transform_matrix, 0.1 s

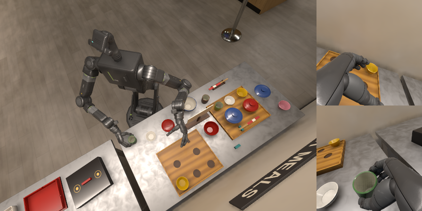R 433 156 60, -19 75 -63, 96 27 3, 55, tips 15 12 124, 21 82 126, 4 82 126, -12 78 122, -28 80 109. L 382 492 252, 80 -33 -50, -38 -92 0, 96, tips 15 10 124, 21 -103 125, 4 -103 125, -13 -104 122, -28 -102 103. Base. Camera 567 531 1215, -37 -20 -91, -28 96 -10
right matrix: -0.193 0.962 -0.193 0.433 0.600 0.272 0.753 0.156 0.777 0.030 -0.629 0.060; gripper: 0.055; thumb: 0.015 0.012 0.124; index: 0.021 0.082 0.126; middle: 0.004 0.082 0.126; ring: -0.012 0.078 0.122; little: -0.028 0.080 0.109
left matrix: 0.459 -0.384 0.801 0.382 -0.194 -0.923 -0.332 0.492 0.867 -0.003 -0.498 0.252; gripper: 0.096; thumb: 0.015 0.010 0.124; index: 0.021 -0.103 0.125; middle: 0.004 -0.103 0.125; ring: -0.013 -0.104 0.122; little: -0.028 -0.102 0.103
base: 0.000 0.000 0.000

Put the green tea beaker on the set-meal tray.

right matrix: -0.193 0.962 -0.193 0.433 0.600 0.271 0.753 0.156 0.776 0.030 -0.630 0.071; gripper: 0.039; thumb: 0.016 0.022 0.124; index: 0.021 0.075 0.125; middle: 0.004 0.078 0.125; ring: -0.012 0.076 0.122; little: -0.027 0.078 0.109
left matrix: 0.458 -0.384 0.801 0.382 -0.194 -0.923 -0.332 0.492 0.867 -0.003 -0.498 0.252; index: 0.021 -0.103 0.126; ring: -0.013 -0.104 0.121; little: -0.028 -0.102 0.104
